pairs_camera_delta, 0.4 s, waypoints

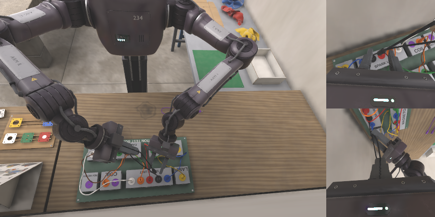R -98 139 551, 64 43 64, 9 -86 50, 2. L -28 235 663, -31 92 25, -93 -35 10, 36. Base. Camera 1722, 9 -49 -87

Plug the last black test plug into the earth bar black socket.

R: position x=+0 y=-2 z=+0 rotation rx=-0.1 ry=+0.1 rz=-0.1 grip=-2 | L: position x=-2 y=+4 z=-4 rotation rx=-0.2 ry=-0.1 rz=+0.2 | base forward=+0 left=+0 turn_left=+0.0
